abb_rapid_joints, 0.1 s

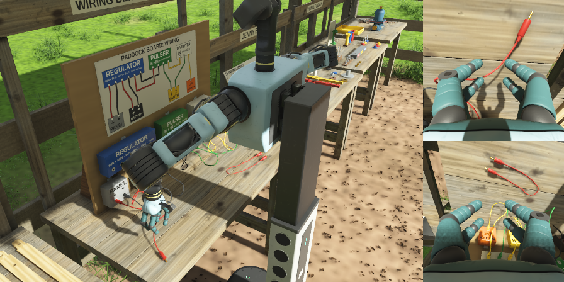R joints 90 110 -109 133 76 -73 -75, 298 -402 237, 6 2 -100, -18 98 1, 36, tips 19 -26 131, 19 26 131, -19 26 131, -19 -26 131. L joints 43 78 -91 118 54 -55 -35, 294 325 75, 0 0 -100, -6 100 0, 35, tips 19 26 131, 19 -26 131, -19 -25 131, -19 26 131. Torso joints 856. Base. Camera -446 1030 992, 50 -72 -49, -83 -56 -2
T_ROB_R: MoveAbsJ [89.9,109.6,-108.6,132.7,76.4,-72.5,-75.4], vmax, fine, tool0;
T_ROB_R: g_MoveTo 36.1;
T_ROB_R: Set_thumb [18.7,-26.2,131.0];
T_ROB_R: Set_index [18.6,26.0,131.0];
T_ROB_R: Set_middle [-18.6,25.8,131.2];
T_ROB_R: Set_ring [-18.6,-25.8,131.2];
T_ROB_L: MoveAbsJ [43.0,78.4,-91.3,118.5,54.0,-55.2,-34.8], vmax, fine, tool0;
T_ROB_L: g_MoveTo 35.1;
T_ROB_L: Set_thumb [18.7,25.7,131.3];
T_ROB_L: Set_index [18.6,-25.6,131.3];
T_ROB_L: Set_middle [-18.6,-25.5,131.1];
T_ROB_L: Set_ring [-18.6,25.7,131.0];
Set_torso [856.3];
Set_base [0.0,0.0,0.0];

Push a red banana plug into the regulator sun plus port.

T_ROB_R: g_MoveTo 36.0;
T_ROB_R: Set_thumb [18.7,-26.4,131.1];
T_ROB_R: Set_index [18.6,26.1,130.9];
T_ROB_R: Set_middle [-18.6,25.8,131.1];
T_ROB_L: MoveAbsJ [40.2,80.9,-89.2,122.1,52.7,-55.7,-5.9], vmax, fine, tool0;
T_ROB_L: g_MoveTo 36.3;
T_ROB_L: Set_thumb [18.7,26.4,131.2];
T_ROB_L: Set_index [18.6,-26.2,131.2];
T_ROB_L: Set_middle [-18.6,-26.1,131.1];
T_ROB_L: Set_ring [-18.6,26.5,130.9];
Set_base [0.1,0.0,0.0];
